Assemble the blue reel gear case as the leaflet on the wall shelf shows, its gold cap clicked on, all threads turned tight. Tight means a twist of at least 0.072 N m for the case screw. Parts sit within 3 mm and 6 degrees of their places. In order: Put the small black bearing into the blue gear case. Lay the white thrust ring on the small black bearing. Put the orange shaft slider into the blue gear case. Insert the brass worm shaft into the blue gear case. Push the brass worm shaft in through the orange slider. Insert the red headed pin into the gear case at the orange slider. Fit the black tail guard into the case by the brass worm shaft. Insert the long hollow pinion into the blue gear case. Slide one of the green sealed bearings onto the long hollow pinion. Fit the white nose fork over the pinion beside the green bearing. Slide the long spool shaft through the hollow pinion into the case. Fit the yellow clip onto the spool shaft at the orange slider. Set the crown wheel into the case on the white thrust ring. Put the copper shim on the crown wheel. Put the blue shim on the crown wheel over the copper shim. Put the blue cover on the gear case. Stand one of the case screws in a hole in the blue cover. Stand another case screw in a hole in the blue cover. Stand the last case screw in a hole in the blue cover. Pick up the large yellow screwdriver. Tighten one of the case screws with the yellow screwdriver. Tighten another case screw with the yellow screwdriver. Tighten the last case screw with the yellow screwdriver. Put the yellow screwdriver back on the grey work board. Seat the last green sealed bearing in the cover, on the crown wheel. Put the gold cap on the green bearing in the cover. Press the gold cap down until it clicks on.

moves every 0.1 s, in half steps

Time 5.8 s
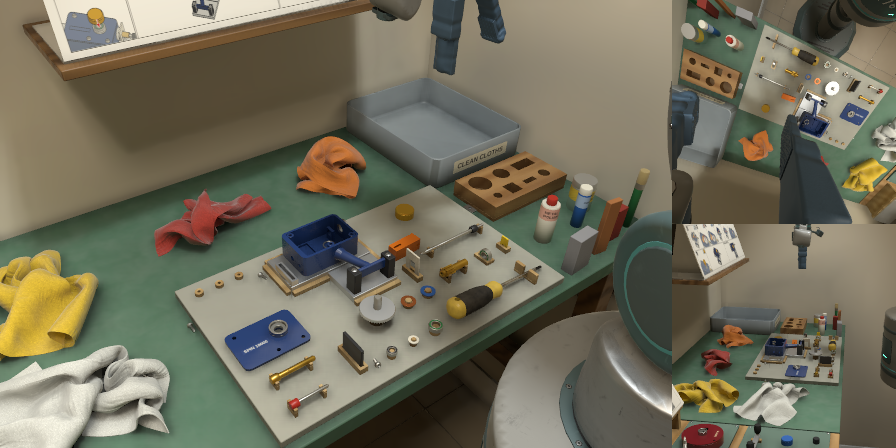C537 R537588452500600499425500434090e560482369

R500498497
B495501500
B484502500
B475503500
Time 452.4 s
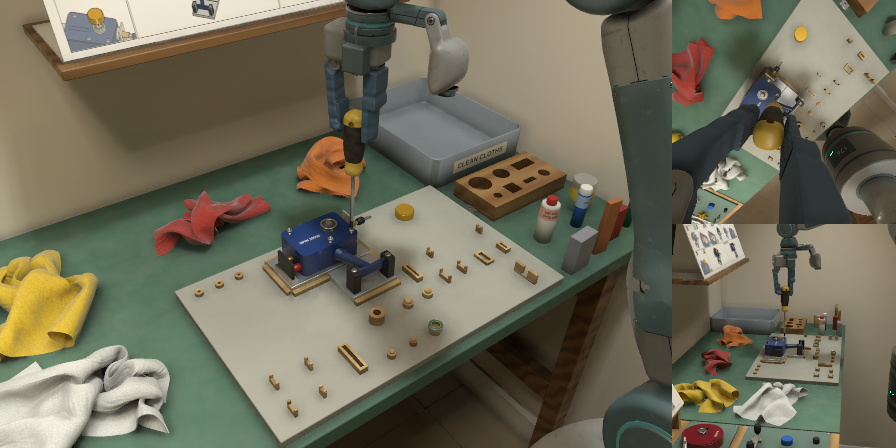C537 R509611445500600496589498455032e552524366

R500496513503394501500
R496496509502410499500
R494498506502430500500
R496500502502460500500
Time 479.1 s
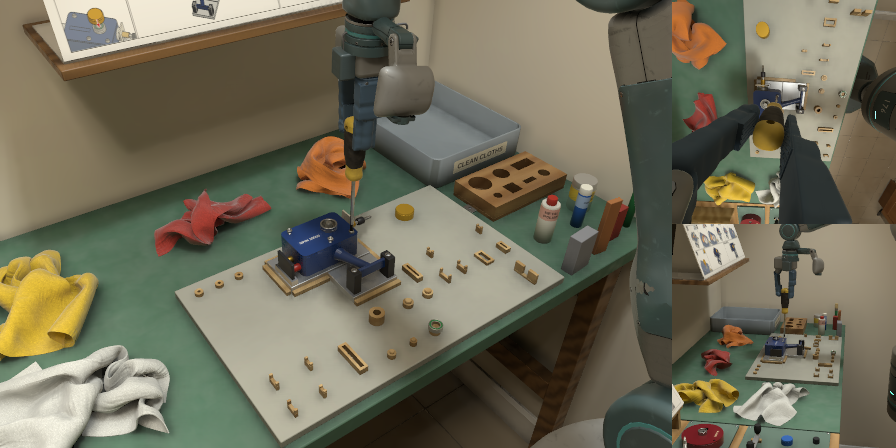C537 R507613442497600498530499405032e553523364

R488502491499580502500
R489502493498580501500
R488502495498582502500
R488502497498582502500
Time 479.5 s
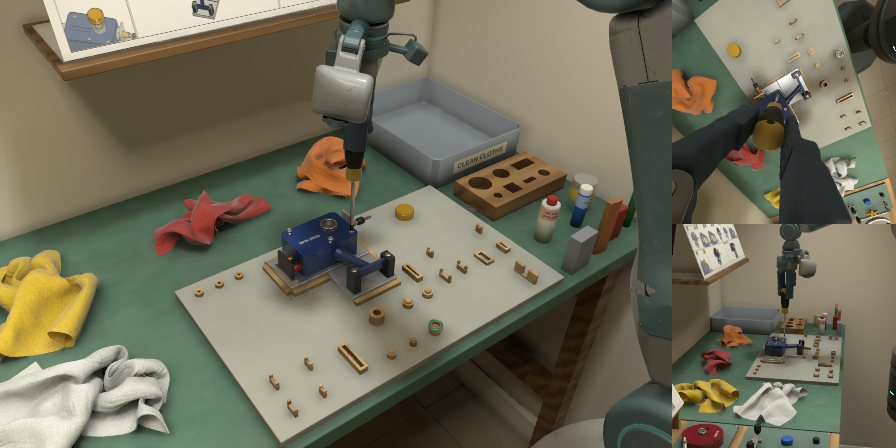C537 R505613442497600499473499404032e553522363

R489502498498582502500
R489502500499578503500
R503496496500490500500
hold
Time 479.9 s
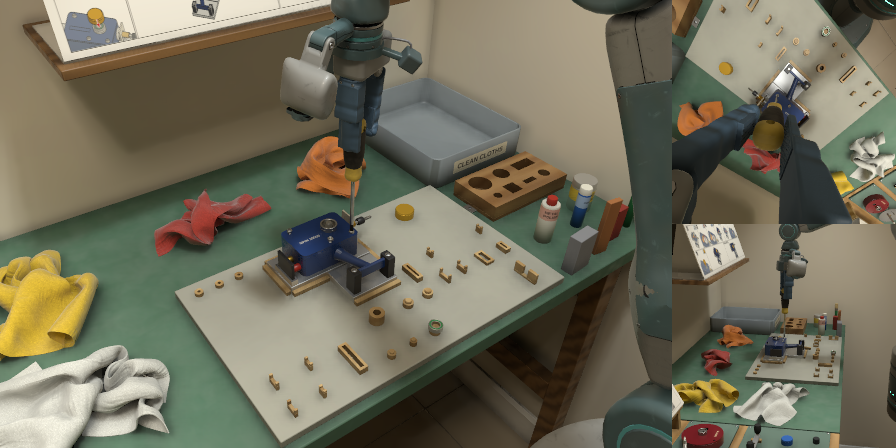C537 R504613442497600500456499410032e552522363

R505496497
hold
hold
R501500497500506500500
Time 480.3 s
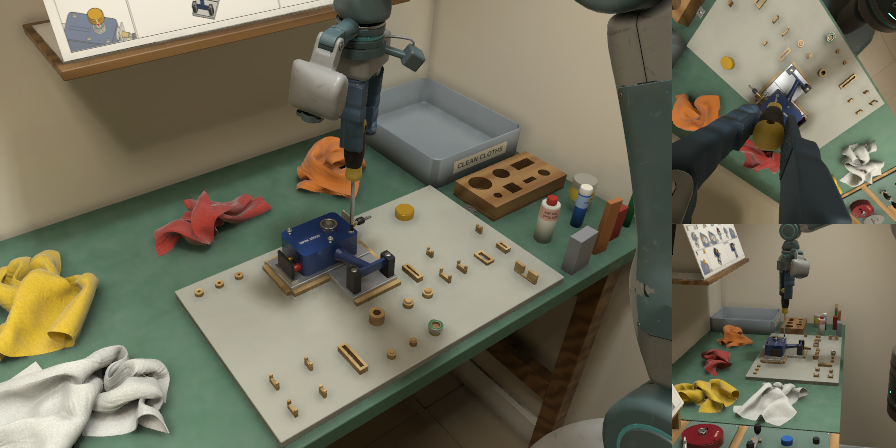C537 R504613442497600500457499410032e553522363

R501502497500512500500
R499502498500516500500
R499502498499516498500
R499502498499512498500
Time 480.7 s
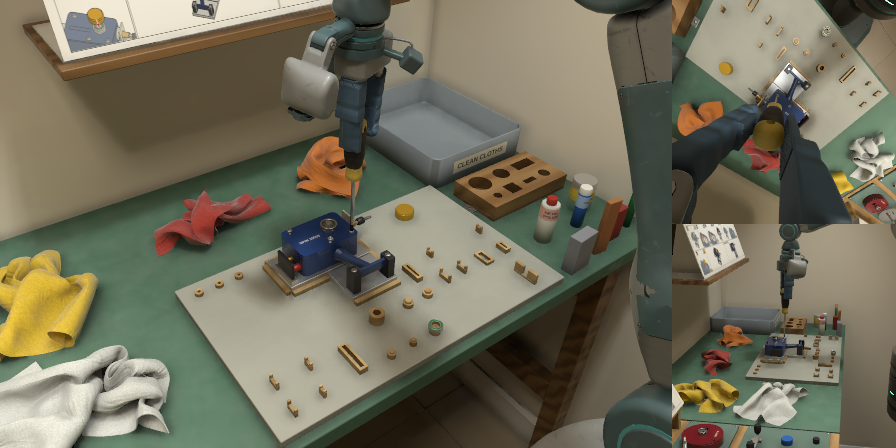C537 R504613442497600500447499415032e552522363

hold
hold
R501502497500506500500
R501502497500510500500
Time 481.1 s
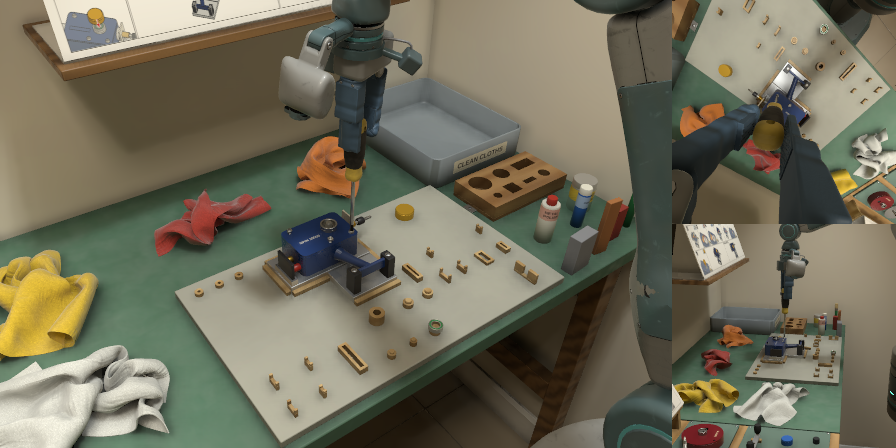C537 R504613442497600501444499417032e552522363

R501502497500512500500
R499502498500512500500
hold
hold
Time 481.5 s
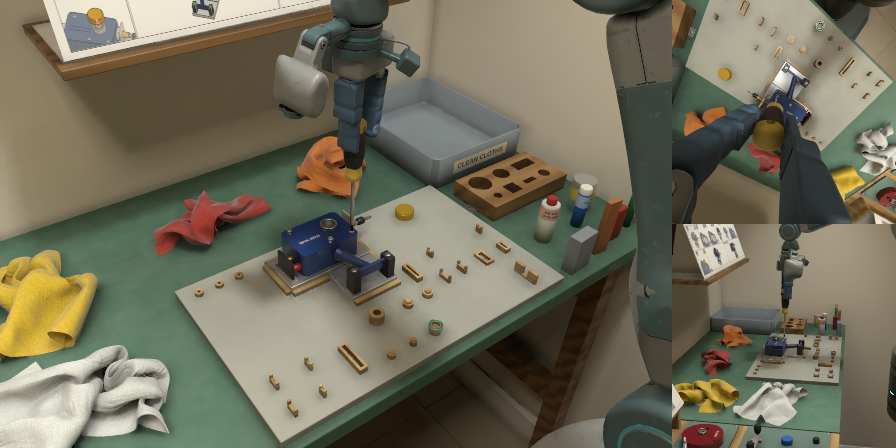C537 R503613442497600501440499420032e552522363

hold
R503500498500494500500
R503500498500488500500
R503496498500490500500
R503494498
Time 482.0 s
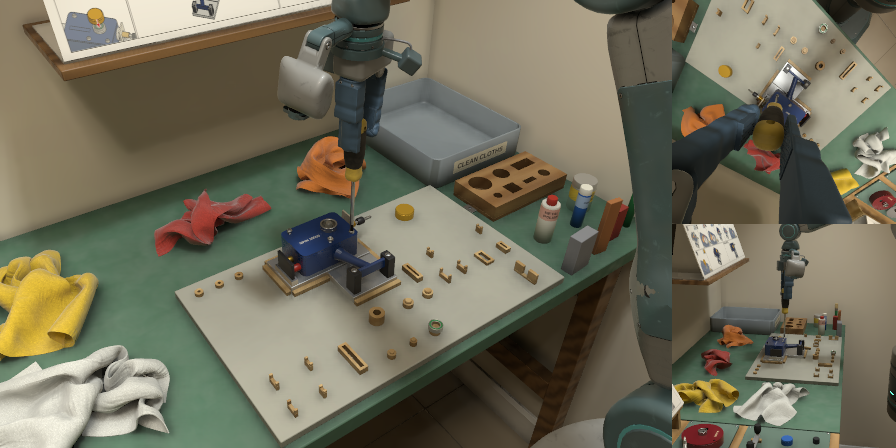C537 R504613442497600501444499417032e552522362

R502488499
R501484497500498500500
R502482496500488500500
R505482497500480500500
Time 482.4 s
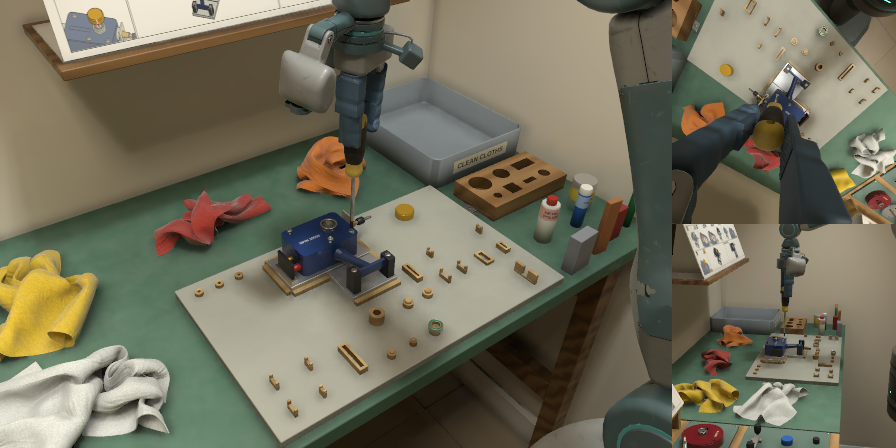C537 R504611442497600500446498416032e553522362

R503486498500484500500
hold
hold
hold
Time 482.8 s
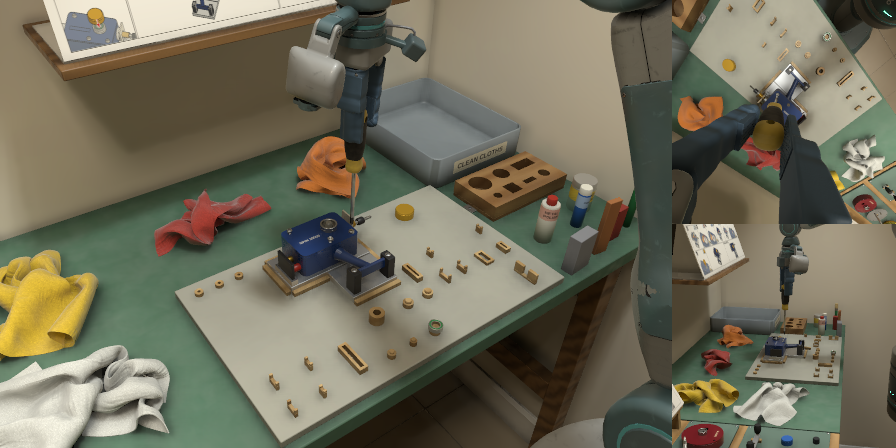C537 R504609442497600500454498411032e553522362

R501496497502490499500
R501496497502476499500
R499496498502456499500
R497498499501440497500
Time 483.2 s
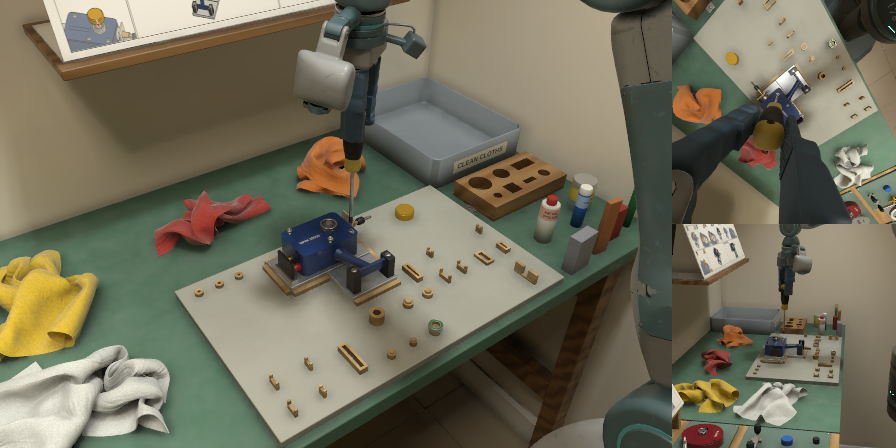C537 R504609442497600500470499405032e553522362

R496498499501428497500
R494496499500424498500
R496494498500424498500
R496496500500424498500
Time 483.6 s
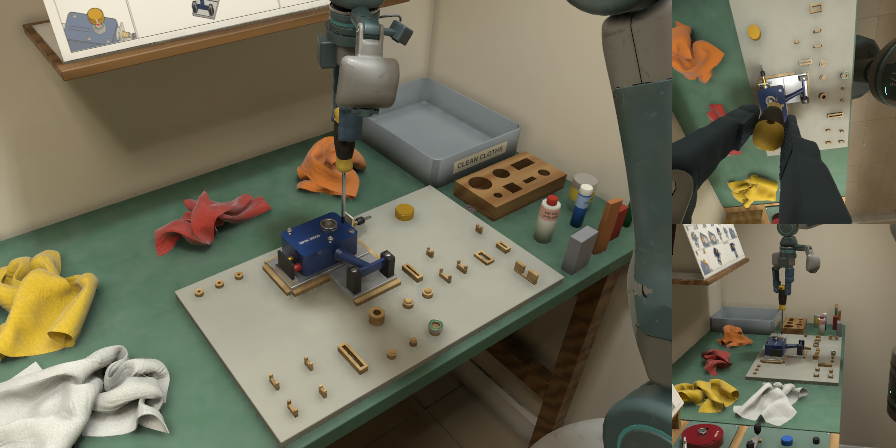C537 R503609442498600499516499401032e551523363

R496496499500424498500
R496496499501424498500
R497496498501424498500
R497498498500424500500
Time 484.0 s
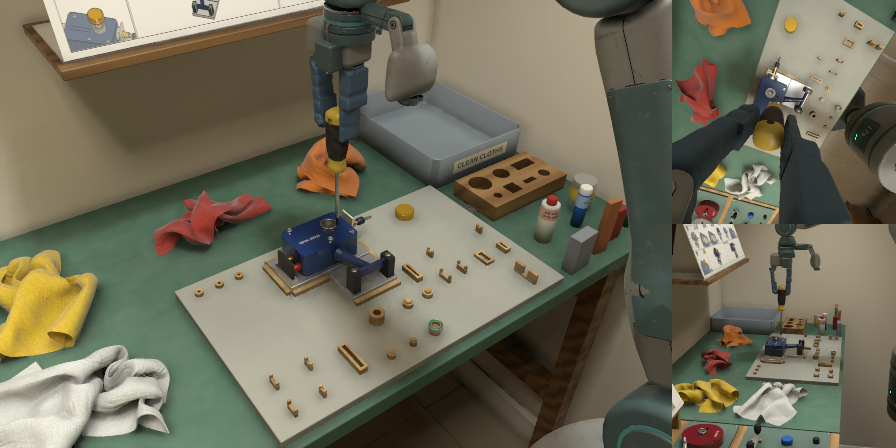C537 R502609442500600498566499425032e550523364

R496498499500424500500
R496498498499422498500
R495496498499422498500
R496496500498424501500
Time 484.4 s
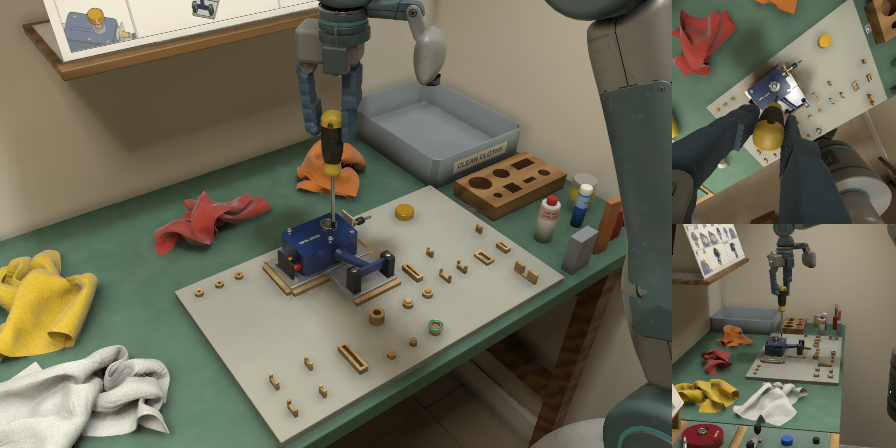C537 R501609443502600498598497479032e549524365

R496496499498426500500
R498498498498432500500
R496498498500448500500
R498498498500466500500
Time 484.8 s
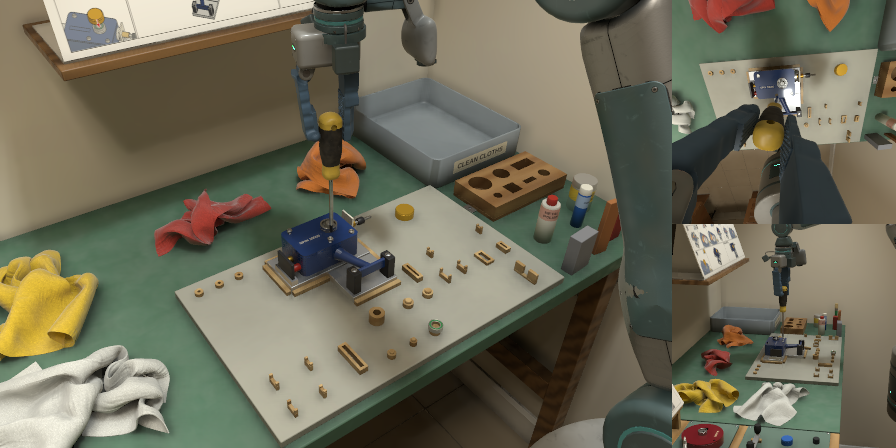C537 R500609443503600497597498523032e548525366

R501496498500484500500
hold
R503498499500500500500
hold
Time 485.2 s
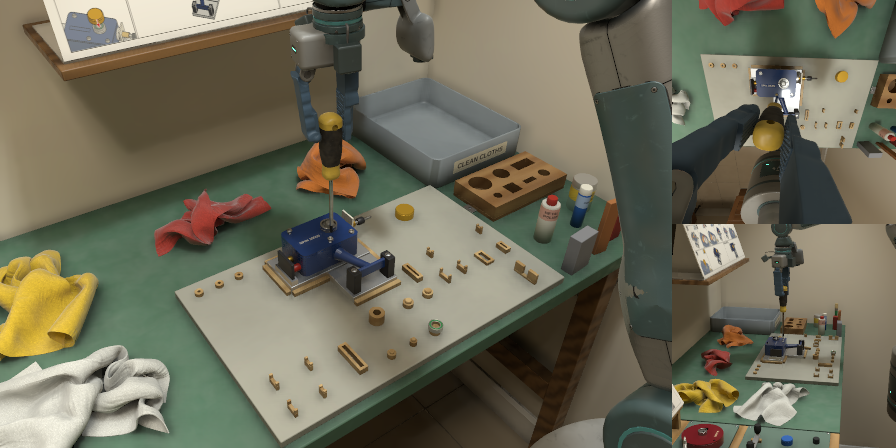C537 R500609443503600497594498533032e548525366

hold
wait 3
R499500497500498500500
hold
R501502496
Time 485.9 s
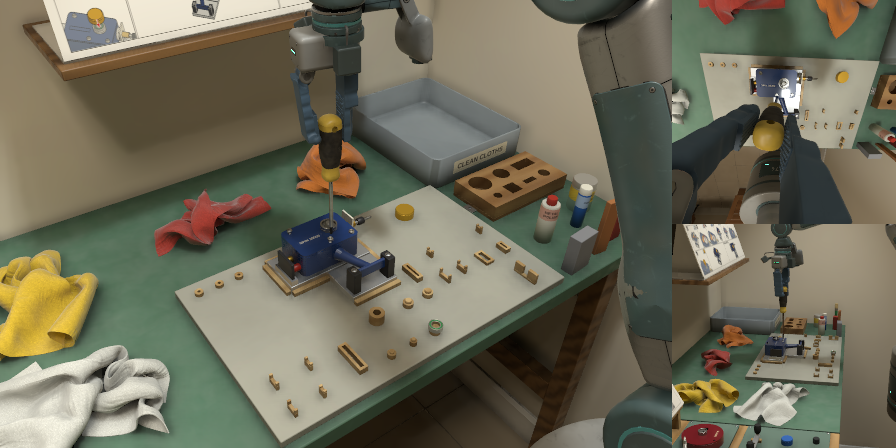C537 R500610443504600497594498534032e548525366

R501502496499500502500
R501502496
R501502498
hold
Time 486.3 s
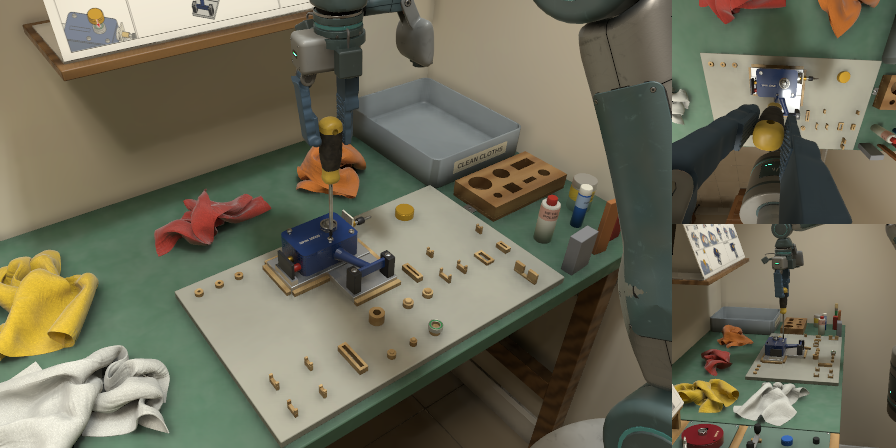C537 R500611443503600497594498534032e548525366

R501500498
R501500498
R501502498
hold
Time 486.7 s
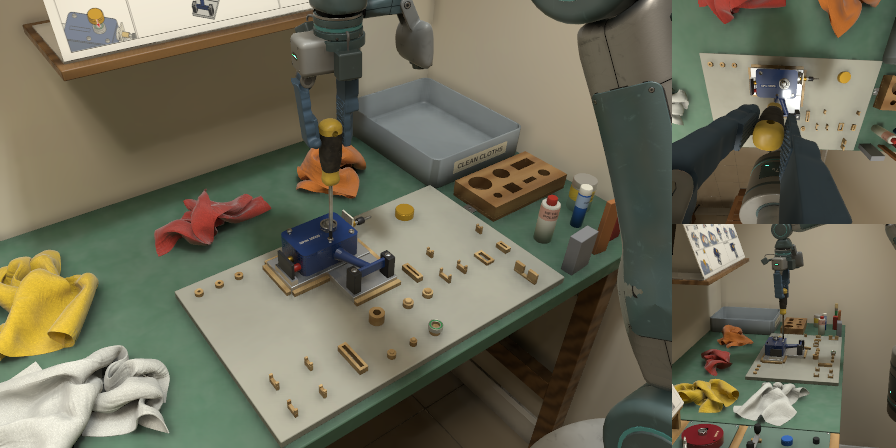C537 R500611443503600497594498534032e548525366

R501500496
R501500496
hold
R501496498
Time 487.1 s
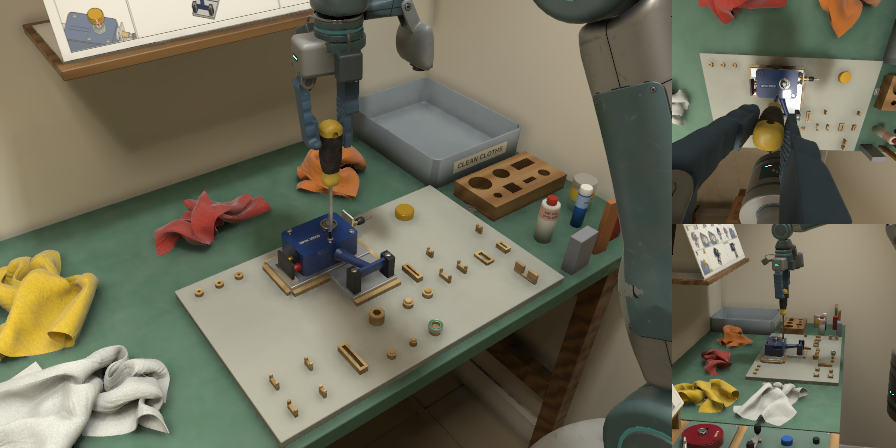C537 R500612443502600497594499534032e548525366

hold
hold
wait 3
R501500496500504500500
R503502497500506500500
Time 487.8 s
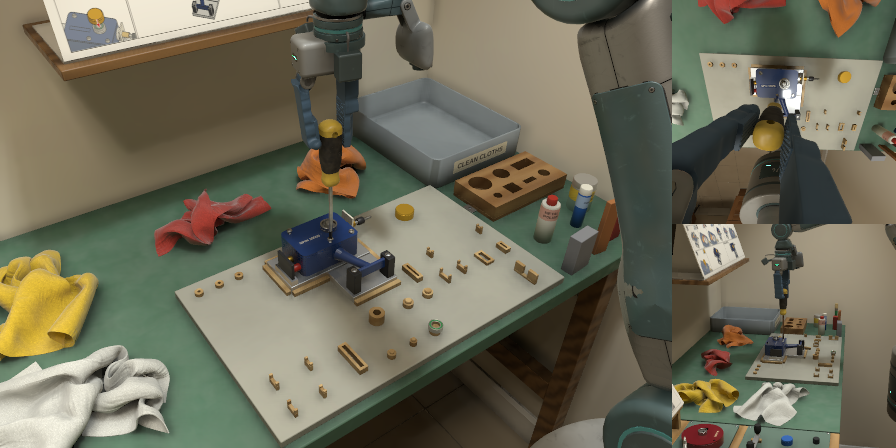C537 R500612443503600497594499533032e548525366

hold
R501500498501502498500
R501500498
hold
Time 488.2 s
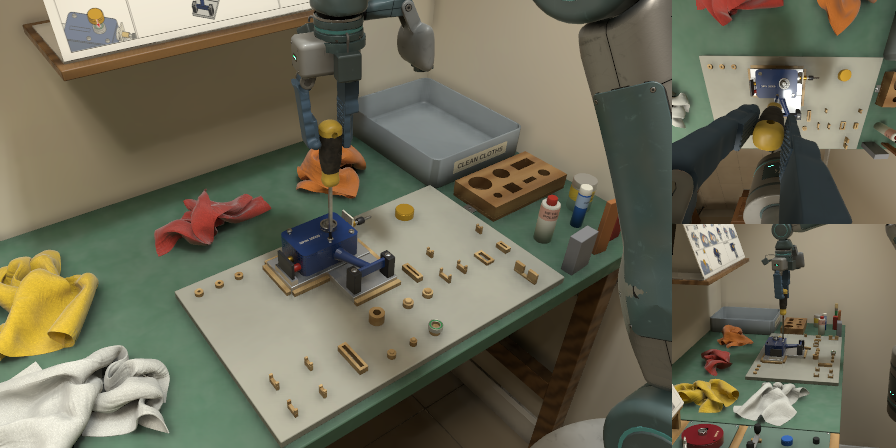C537 R500612443503600497595499531032e548525366

R503500497500504500500
R504502493500526500500
R504504489501554498500
R502504484499582498500
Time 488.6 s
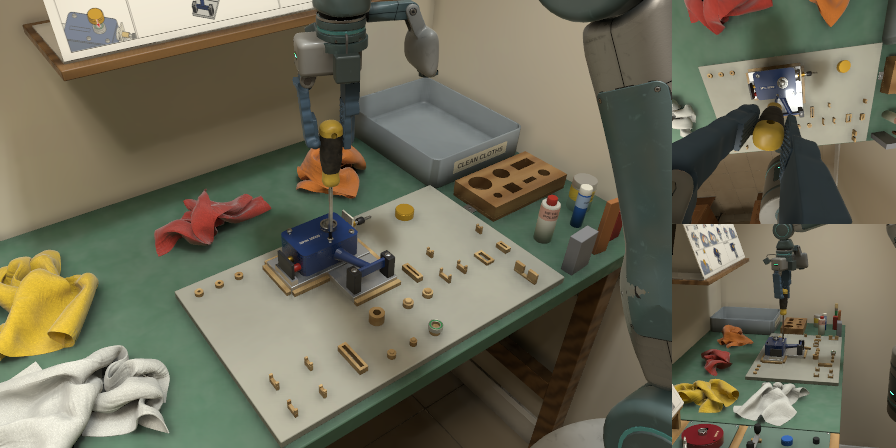C537 R500612442502600497598499519032e549525365

R502504482498600498500
R499504482498608500500
R498504482498610500500
R494504483498612501500
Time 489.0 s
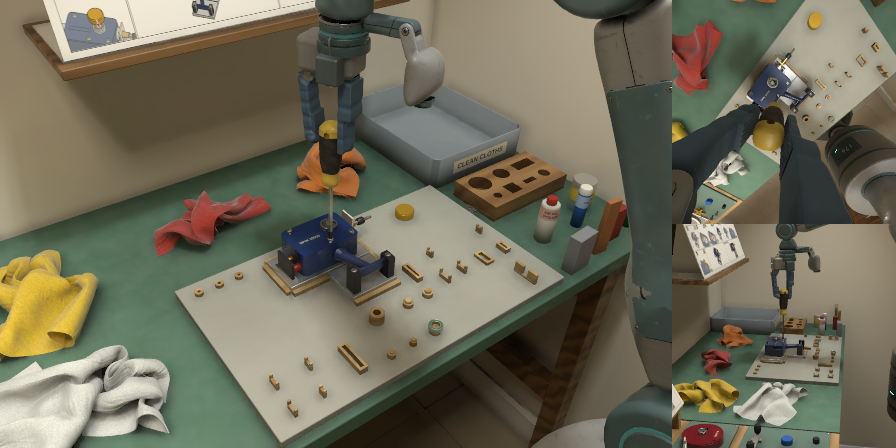C537 R500612439500600496586498450032e550523363

R491504484498612501500
R488504486499610501500
R486504489499610502500
R486504493499610502500
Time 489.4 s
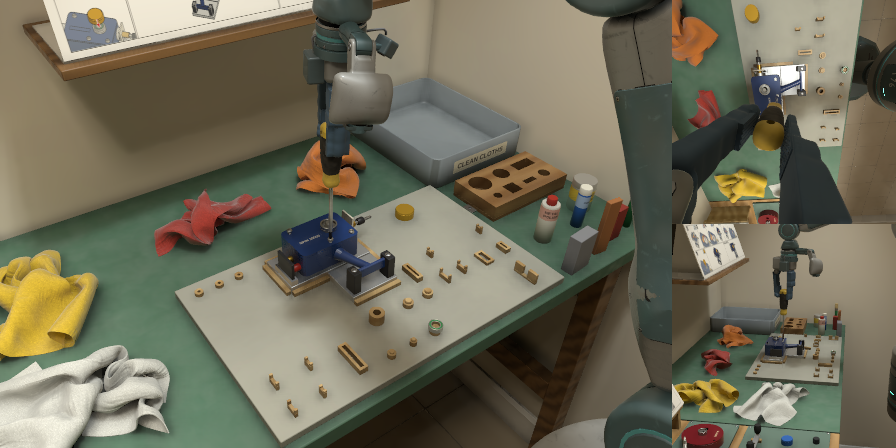C537 R498612436497600498514499401032e550522361

R484504496500610502500
R484504499500610502500
R486504502501612502500
R487504504499612503500
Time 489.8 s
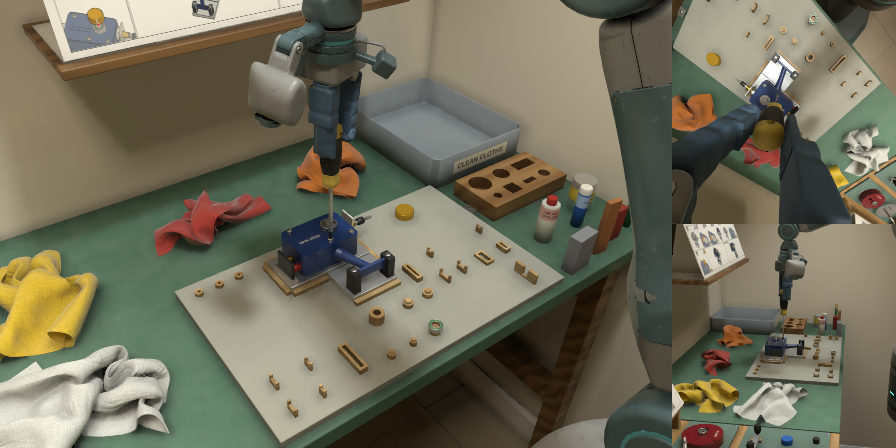C537 R495612436497600501439499421032e549522360

R489504506498608501500
R492504506500592500500
R495504504500572500500
R499504502500542500500
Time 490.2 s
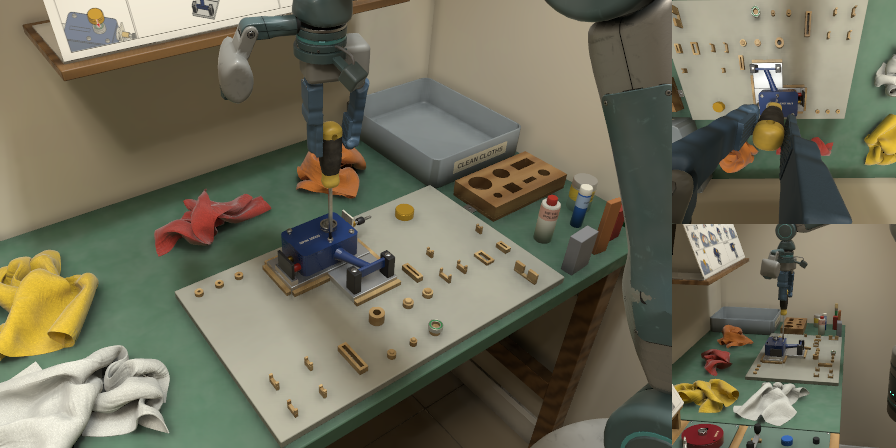C537 R493612438498600503403499476032e548523361

hold
hold
R500504498500500500500
hold
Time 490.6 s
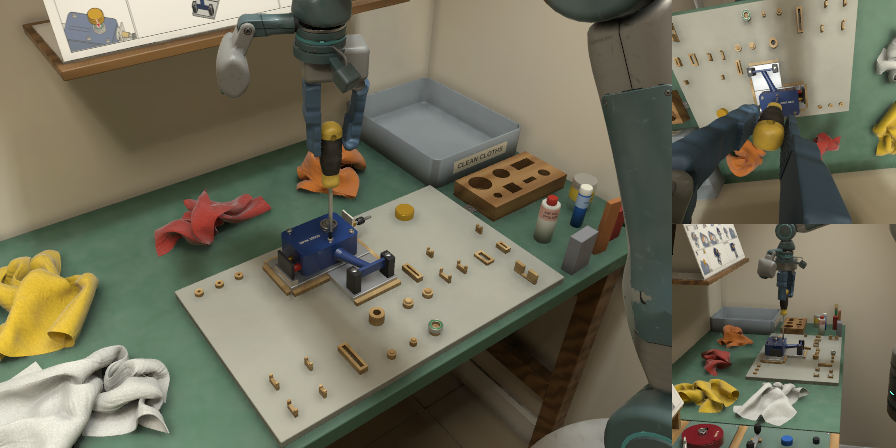C537 R493612438499600503402499482032e548523361

R500502498
R503496496500494500500
R503488496500486502500
R503488493500466502500
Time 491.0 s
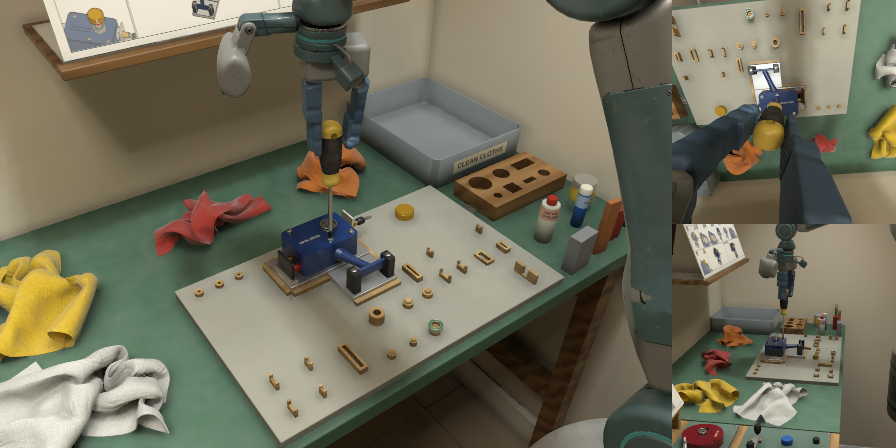C537 R493611438498600503403498475032e548523361

R506492491500444500500
R510496488501418498500
R513496490500402500500
R515496491500394500500
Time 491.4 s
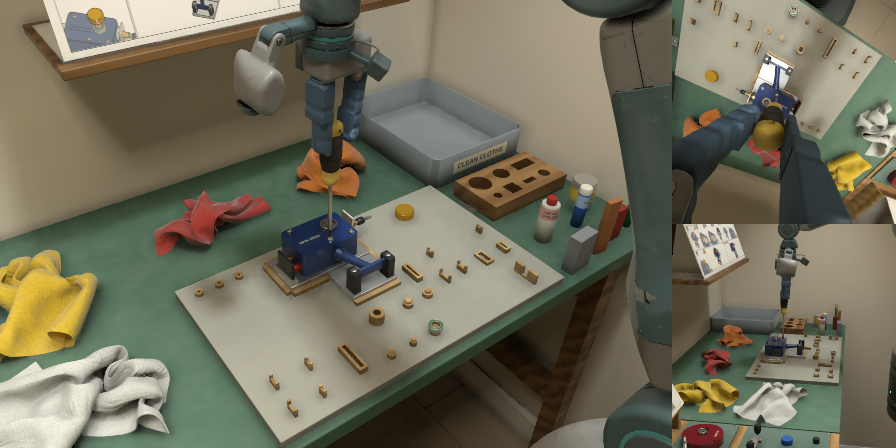C537 R495611436496600501435498424032e550522360

R518498495499392499500
R518498497499390498500
R518498501500392500500
R515496505500392500500
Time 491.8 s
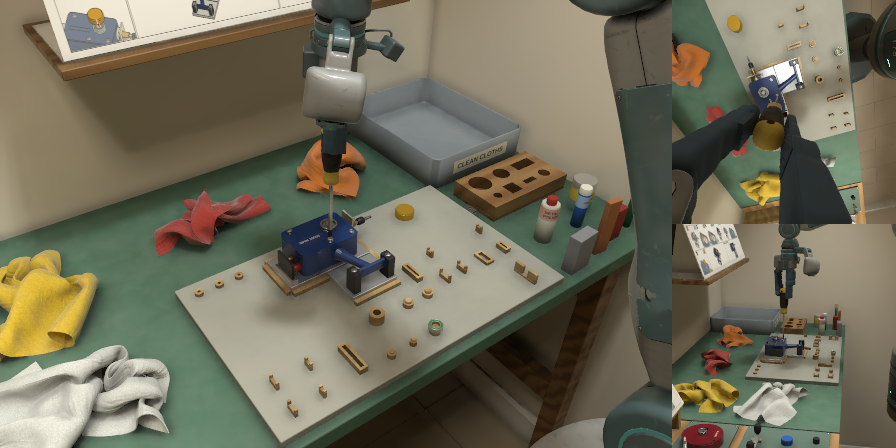C537 R498611436497600497509498400032e551522360

R514496506500390500500
R513498508500390498500
R511498511503392499500
R508496513502392501500
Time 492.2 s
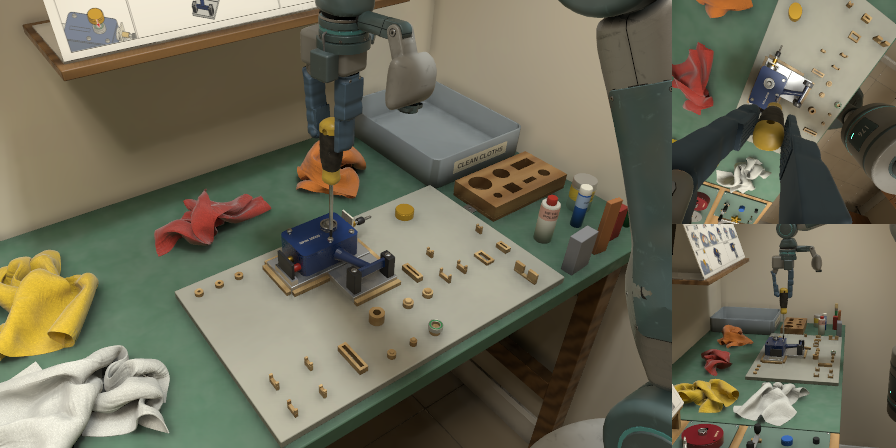C537 R500611438500600496577498437032e550523363

R504496513500392500500
R500498514500390500500
R497498514502394499500
R498498511502408500500
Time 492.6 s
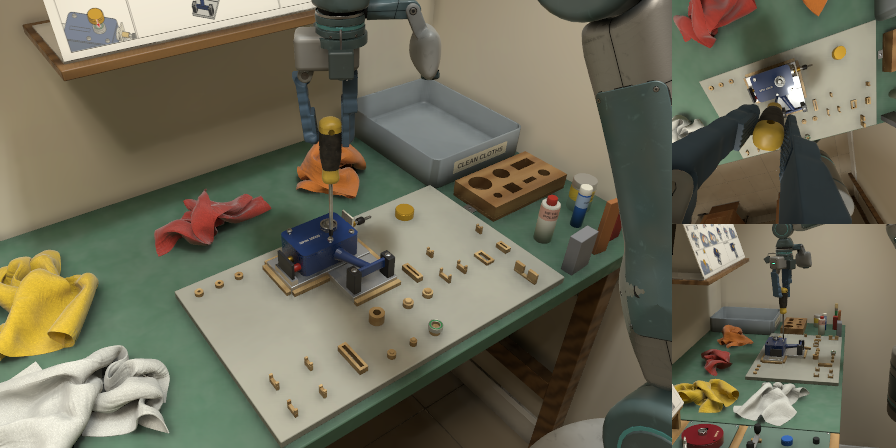C537 R500611442503600496600498509032e549525366

R496498506502428500500
R498498502500460502500
R500500500
R503504499500502500500
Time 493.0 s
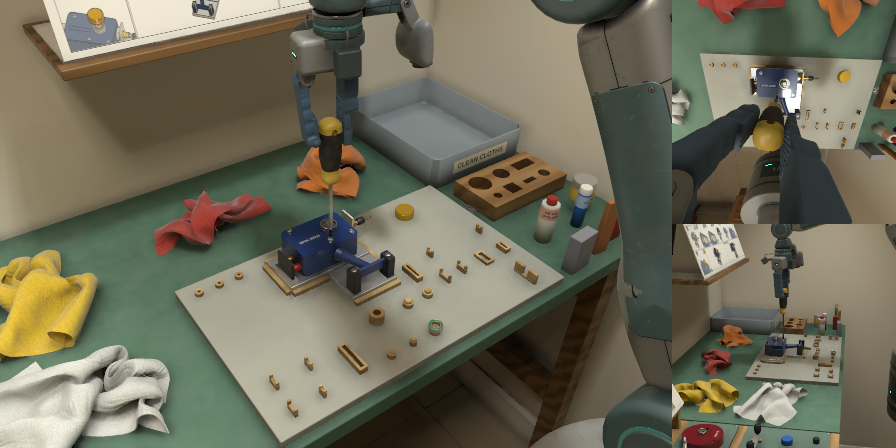C537 R500611443503600497594498533032e548525366

R501508496500506500500
R501506496
hold
hold
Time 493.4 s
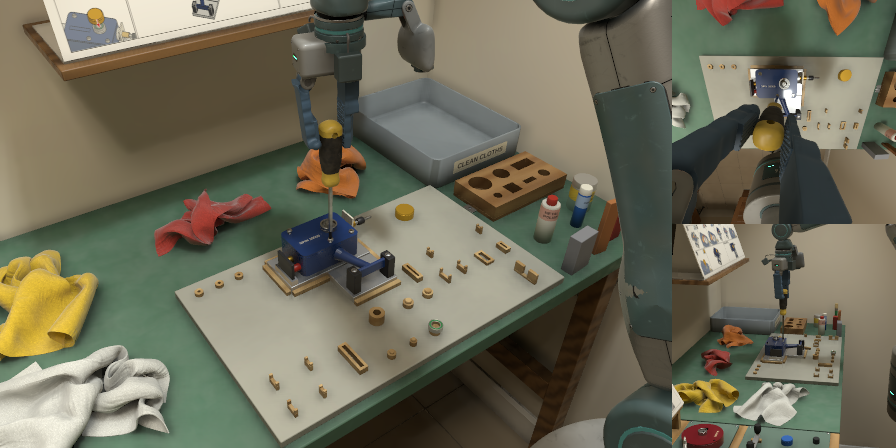C537 R500612443502600497595499531032e548525366

hold
R502502492501528498500
R504502487501558498500
R504502483500584500500
